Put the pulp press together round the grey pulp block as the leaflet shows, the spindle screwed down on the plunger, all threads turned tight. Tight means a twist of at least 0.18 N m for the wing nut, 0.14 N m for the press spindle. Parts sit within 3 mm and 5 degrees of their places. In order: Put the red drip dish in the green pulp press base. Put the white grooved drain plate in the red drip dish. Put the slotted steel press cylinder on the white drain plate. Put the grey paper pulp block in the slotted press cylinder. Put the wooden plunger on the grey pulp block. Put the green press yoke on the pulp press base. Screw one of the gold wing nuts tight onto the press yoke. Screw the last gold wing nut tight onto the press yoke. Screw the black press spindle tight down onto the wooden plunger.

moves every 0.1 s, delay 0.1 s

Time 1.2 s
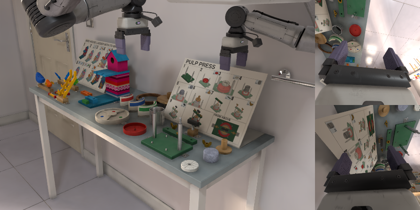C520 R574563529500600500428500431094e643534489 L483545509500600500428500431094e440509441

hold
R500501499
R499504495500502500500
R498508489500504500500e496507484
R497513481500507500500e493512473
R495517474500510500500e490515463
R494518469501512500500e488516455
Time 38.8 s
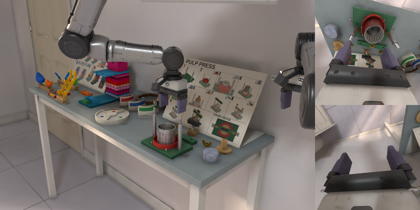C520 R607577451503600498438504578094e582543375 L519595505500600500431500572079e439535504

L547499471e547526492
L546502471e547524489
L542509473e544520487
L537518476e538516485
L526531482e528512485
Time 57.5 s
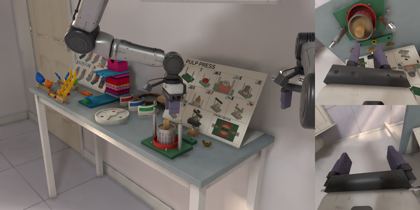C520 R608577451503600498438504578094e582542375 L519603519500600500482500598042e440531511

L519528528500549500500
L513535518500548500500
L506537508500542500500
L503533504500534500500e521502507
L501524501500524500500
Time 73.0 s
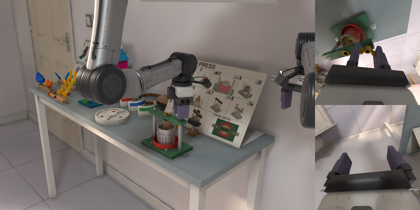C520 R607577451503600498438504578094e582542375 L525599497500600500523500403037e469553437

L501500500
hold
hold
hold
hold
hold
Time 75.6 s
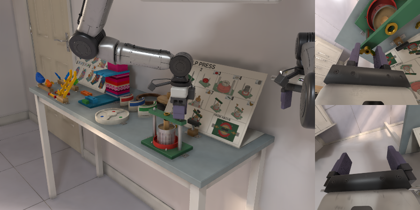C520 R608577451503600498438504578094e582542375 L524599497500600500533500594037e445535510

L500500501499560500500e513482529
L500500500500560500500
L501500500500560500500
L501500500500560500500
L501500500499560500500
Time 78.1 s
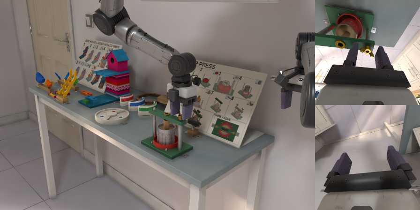C520 R608577451503600498438504578094e582542375 L525599497500600500574500433046e460520534

L500501500500440500500
L500501500500440500500
L500500500500440500500
L500500500500440500500
L500500500501440500500
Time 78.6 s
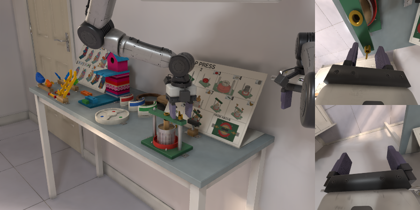C520 R608577451503600498438504578094e582542375 L524599497500600499588500547046e448531516

L500500500501440500500
L500500500500440500500
L501500500500439500500
L501501500500440500500
L500501499500440500500
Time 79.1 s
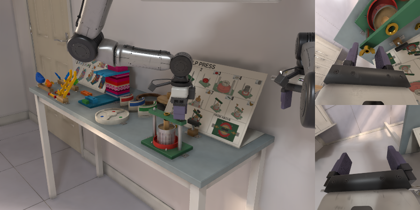C520 R608577451503600498438504578094e582542375 L524599497500600500508500600046e444538503

L499500500500440500500
L500500500501440500500e500513466
L501500500501440500500
L501500500500440500500
L500500499500440500500
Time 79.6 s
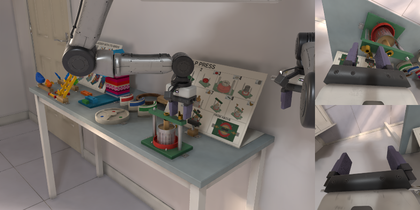C520 R608577451503600498438504578094e582542375 L524599497500600500409500542046e445547480

L500500499500440500500
L500500500500440500500e515510455
L500500500500440500500
L500500500501440500500
L501500499501440501500e529506452
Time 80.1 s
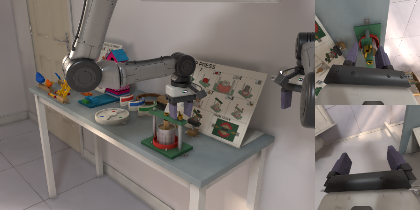C520 R608577451503600498438504578094e582542375 L524599497501600500422500437046e454552455

L501500500500440501500
L501500501500442500500
L500500500501451500500e533498463
L501500500501462500482
L501499501501479500500
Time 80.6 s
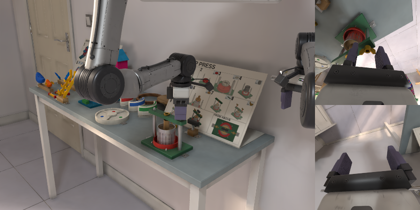C520 R608577451503600498438504578094e582542375 L524599496500600499505499400046e469552437

hold
hold
L500500500500500500500
hold
L501500500500502500500
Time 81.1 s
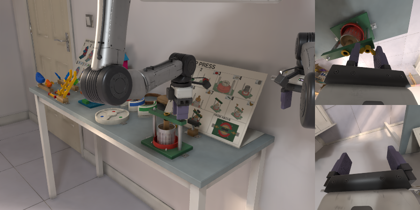C520 R608577451503600498438504578094e582542375 L524599497500600500523500403037e473552433

L501500500500514500500
L501500500500529500500e477503523
L501500500500544500500
L501500500500555500500e463501544
L501500500500560500500
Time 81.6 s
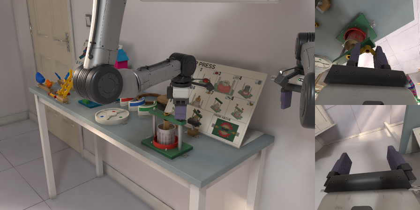C520 R607577451503600498438504578094e582542375 L524599497500600500485500401037e465553441

L501500500500561500500
L501500500500560500500e474493550
L501500499500560500500
L501500499500560500500
L500500499500560500500
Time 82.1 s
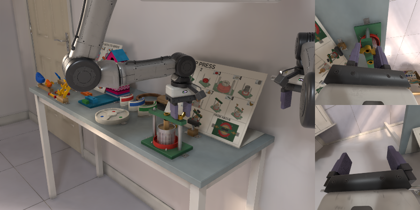C520 R607577451503600498438504578094e582542375 L524599497500600501402500480037e447549471

L500500499500560500500e490488546
L500500499500560500500
L499500499500560500500
L499500499500560501500
L499500499500560501500
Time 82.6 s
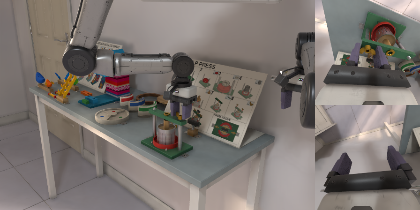C520 R608577451503600498438504578094e582542375 L525599497501600500430500572037e443544489

L499500499500560500500
L499500500500560500500
L499500500500560501500e507484534
L499500500500560501500
L499500501500560500500
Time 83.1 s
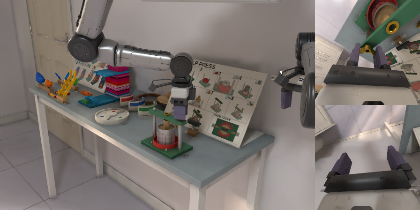C520 R608577451504600498438504578094e582542375 L525599497500600499543500590037e446534511

L499500501500560500500
L499500501501560500500
L499500501501560500500
L499500501501560500500
L500500501501561500500
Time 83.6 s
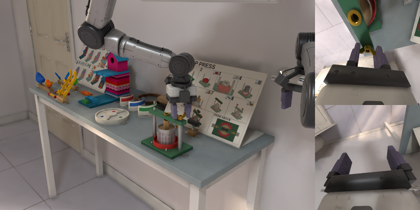C520 R608577451504600498438504578094e582542375 L524600496500600499599500513037e451528522

L500500501500561500500e523480528
L500500501500560500500
L500500501500558500500
L500500501500550500500
L500500501500538500500
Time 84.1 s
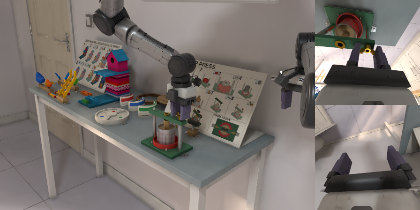C520 R608577451504600498438504578094e582542375 L524600496500600500556500417037e462518536

L501500501500522500500
hold
hold
hold
L501500501500499500510
L501500501500499500509
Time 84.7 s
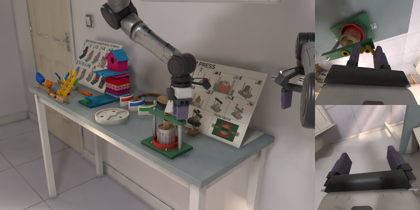C520 R608577451503600498438504578094e582542375 L524600497499600500523500403037e467514540

hold
hold
hold
hold
L501500499500493499500
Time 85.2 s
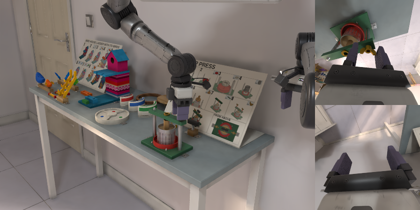C520 R608577451503600498438504578094e582542375 L524600497499600500523500403046e467514540

L500500499500479499500
L500500499500463500500
L501500500500450500500
L500500501501443500500
L499500500501440500500
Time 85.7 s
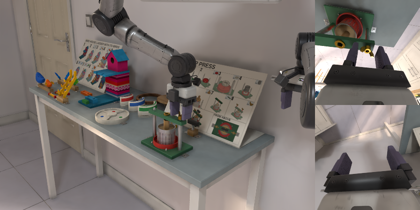C520 R608577451503600498438504578094e582542375 L524600497500600500574500433046e460519535

L500500500500440500500
L500501500500440500500
L500501500500440500500
L500500499500439500500
L501500500501440500500
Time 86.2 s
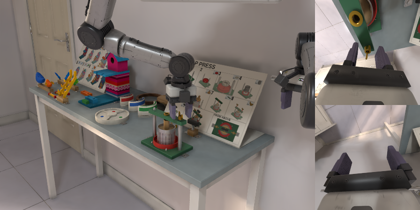C520 R608577451503600498438504578094e582542375 L524600497500600499593500537046e450529521

L501500500501440500500
L500500500500440500500
L500500500500440500500
L500500500500440500500e494513471
L500500499500440500500
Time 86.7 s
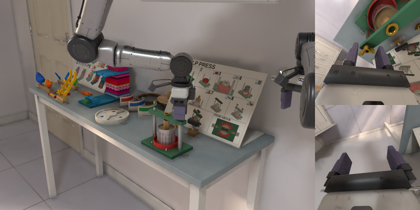C520 R608577451503600498438504578094e582542375 L524600497500600499508501600046e445538505

L500500500501440500500
L500500499501440500500
L501500500500440500500
L500500500500440500500
L500501500500440500500e506512461
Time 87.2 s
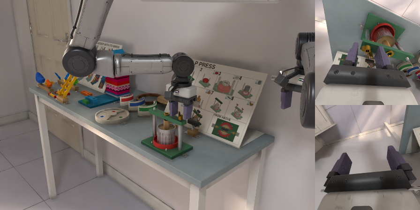C520 R608577451503600498438504578094e582542375 L524599497500600499414500552046e444545486

L500501499501440500500
L500500500501440500500
L501499500500440500500
L501500500500440500500e521508454
L501500500500440500500
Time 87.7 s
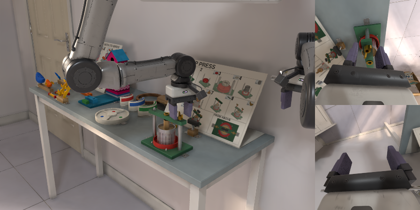C520 R608577451503600498438504578094e582542375 L524599497500600500416500446046e450551463

L500500500500440500500
L500500500501440501500e536502452
L501500500501446501500
L501500500501456500500
L501500500500471500482e521497480
